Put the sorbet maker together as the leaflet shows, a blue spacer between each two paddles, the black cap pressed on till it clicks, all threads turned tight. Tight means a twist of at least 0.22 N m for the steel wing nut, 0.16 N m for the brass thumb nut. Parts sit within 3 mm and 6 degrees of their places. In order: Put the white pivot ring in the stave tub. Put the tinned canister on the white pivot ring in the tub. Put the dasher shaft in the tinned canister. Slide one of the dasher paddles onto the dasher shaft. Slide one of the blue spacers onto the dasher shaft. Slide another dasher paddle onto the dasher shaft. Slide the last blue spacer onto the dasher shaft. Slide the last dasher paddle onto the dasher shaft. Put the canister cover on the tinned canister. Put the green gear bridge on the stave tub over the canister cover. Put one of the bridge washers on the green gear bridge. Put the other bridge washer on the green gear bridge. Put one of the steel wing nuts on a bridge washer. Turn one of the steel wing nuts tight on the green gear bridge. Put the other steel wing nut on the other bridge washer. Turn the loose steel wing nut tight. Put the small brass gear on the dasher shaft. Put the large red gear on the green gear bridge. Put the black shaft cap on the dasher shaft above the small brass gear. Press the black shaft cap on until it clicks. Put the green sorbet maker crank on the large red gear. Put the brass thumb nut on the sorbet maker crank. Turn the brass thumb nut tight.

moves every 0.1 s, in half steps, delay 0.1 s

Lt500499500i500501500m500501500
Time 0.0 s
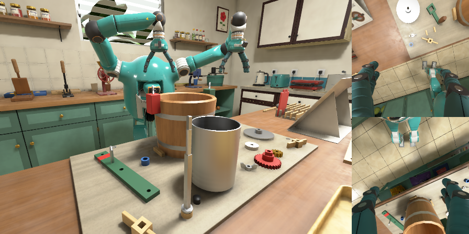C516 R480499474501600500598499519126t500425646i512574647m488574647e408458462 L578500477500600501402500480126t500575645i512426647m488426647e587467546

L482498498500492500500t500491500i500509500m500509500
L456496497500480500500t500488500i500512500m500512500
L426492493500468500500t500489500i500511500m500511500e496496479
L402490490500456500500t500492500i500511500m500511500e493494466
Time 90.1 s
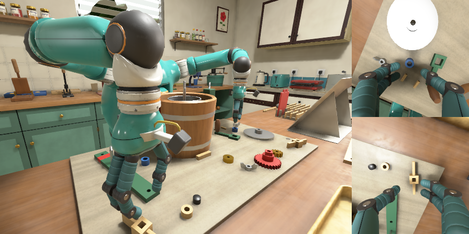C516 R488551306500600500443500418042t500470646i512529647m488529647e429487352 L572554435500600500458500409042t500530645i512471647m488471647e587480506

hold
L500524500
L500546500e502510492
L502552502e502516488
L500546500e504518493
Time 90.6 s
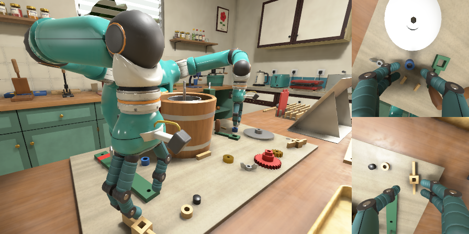C516 R488551306500600500443500418042t500470646i512529647m488529647e429487352 L572559435500600500458500409042t500530645i512471647m488471647e587481505

L500540500
L500530502
L500514500
L500506500
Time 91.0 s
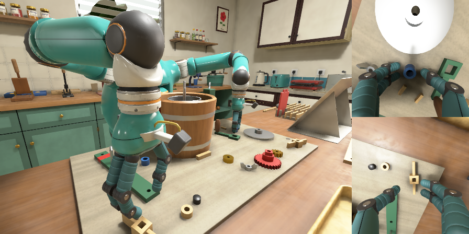C516 R488551306500600500443500418042t500470646i512529647m488529647e429487352 L572567435500600500458500409042t500530645i512471647m488471647e587485504

hold
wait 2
L500500500t500495500i500505500m500504500
L502494500
Li500505500m500505500
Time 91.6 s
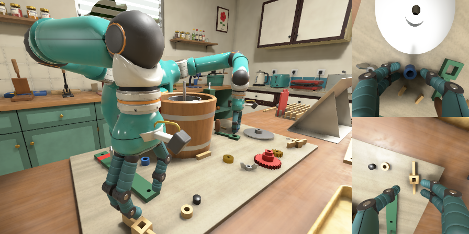C516 R488551306500600500443500418042t500470646i512529647m488529647e429487352 L572567435501600500458501409038t500528645i512473647m488473646e587485504

Lt500495500i500505500m500504500
Li500505500m500504500
Lt500496500i500505500m500504500
Lt500496500i500505500m500504500
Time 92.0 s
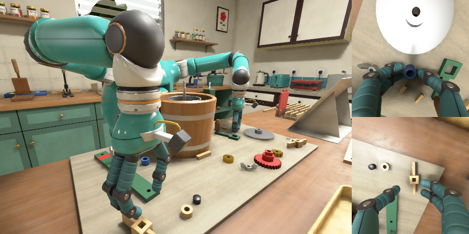C516 R488551306500600500443500418042t500470646i512529647m488529647e429487352 L573566435500600500458500409027t500522645i512479647m488478646e587485504

Lt500496500i500505500m500504500
Lt500496500i500505500m500504500
Lt500496500i500505500m500504500
Lt500501500i500505500m500501500
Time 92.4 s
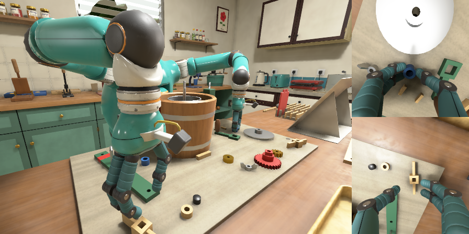C516 R488551306501600500443500418042t500470646i512529647m488529647e429487352 L573566435500600500458500409019t500518645i512484647m488482647e587485504

Lt500496499i500503499m500503499
Lt500491496i500506497m500506497
L500500500t500490496m500506498
L500494500
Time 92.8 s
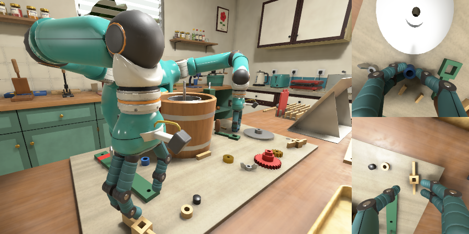C516 R488551306500600500443500418042t500470646i512529647m488529647e429487352 L573566435500600500458500409016t500517645i512485646m488483646e587485504

L500466500t500491497i500507498m500506499
L500434500
L500408502m500507498
L500392500i500508497
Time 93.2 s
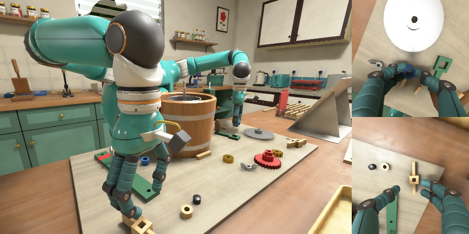C516 R488551306500600500443500418042t500470646i512529647m488529647e429487352 L573557435500600500458500409016t500516645i512485647m488483646e587482506

L500386500t500490497i500509497m500508497e486452507
L500386500t500489496i500510496m500509497e484450507
L498386498t500488496
L491388494
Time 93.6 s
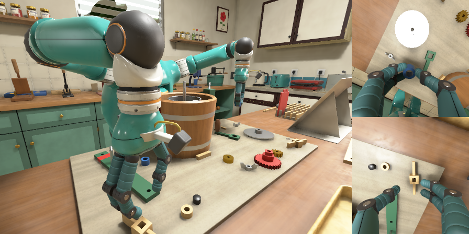C516 R488551306500600500443500418042t500470646i512529647m488529647e429488352 L572532435500600499458500409015t500516645i512485646m488483646e584472509

L474394487m500509497
L456404475
L434424462e474458448
L416446452e468458436
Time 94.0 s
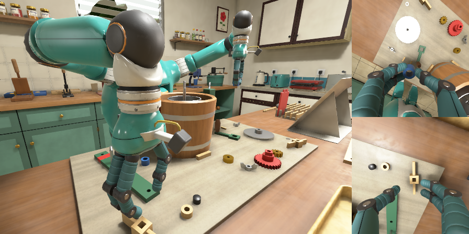C516 R488551306500600500443500418042t500470646i512529647m488529647e429488352 L565510431500600499458499409015t500516645i512485646m488483646e581464505

L404468448
L401484445
L401490445
L401490445
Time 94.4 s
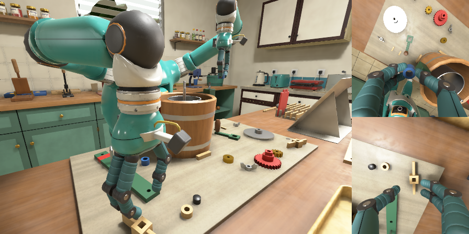C516 R488551306500600500443500418042t500470646i512529647m488529647e429488352 L545504420501600500458500409015t500516645i512485646m488483646e574457490

L401490445e446478426
L399490443e437478426
L399490443500502502500e433484427
L403492446
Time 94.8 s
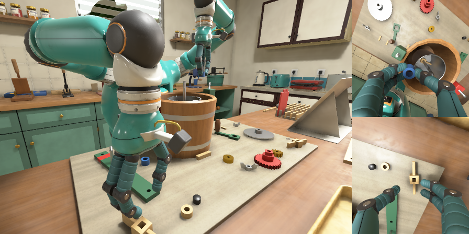C516 R488550306500600500443500418042t500470646i512529647m488529647e429487352 L523501408501600500458500409015t500516645i512485646m488483646e562452474

L414492452
L432494464
L461496480
hold
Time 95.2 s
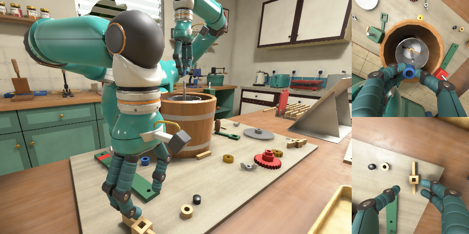C516 R488551306500600500443500418042t500470646i512529647m488529647e429488352 L506500399500600500457500410015t500516645i512485646m488483646e548451461

hold
hold
hold
hold
L507504495
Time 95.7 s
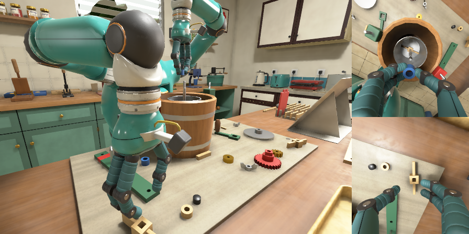C516 R488551306501600500443500418042t500470646i512529647m488529647e429488352 L506500398500600500457500410015t500516645i512485646m488483646e547451460

L514510493502500500500
L516512491
L514510491
L509506494
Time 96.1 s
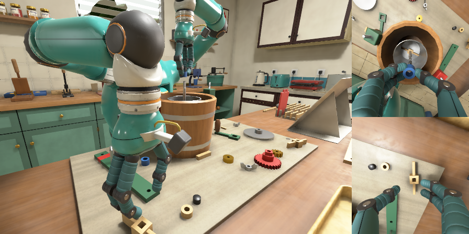C516 R488551306500600500443500418042t500470646i512529647m488529647e429488352 L509501397500600501457500410015t500516645i512485646m488483646e547452459

L505506495
L502508498
L502510500
L502510500
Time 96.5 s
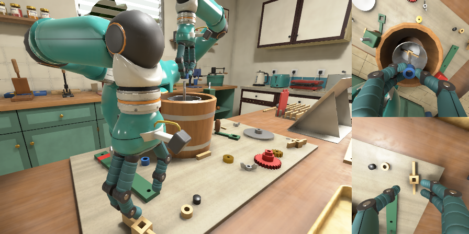C516 R488551306500600500443500418042t500470646i512529647m488529647e429488352 L510503396500600501457500410015t500516645i512485646m488483646e548453459

L500510500
L498512500
L500512500
hold
